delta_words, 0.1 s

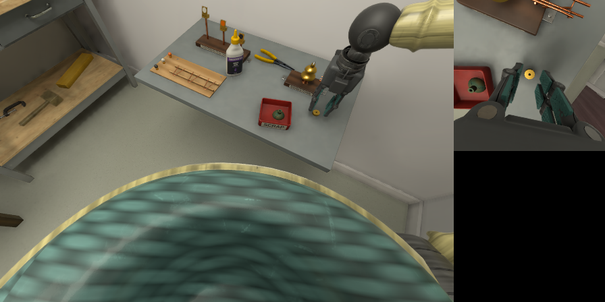R 301 456 402, -1 100 1, 89 1 -45, 36. Base. Camera 505, 0 89 46, 100 0 0

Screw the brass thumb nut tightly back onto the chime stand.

R down 4 tipaway 0
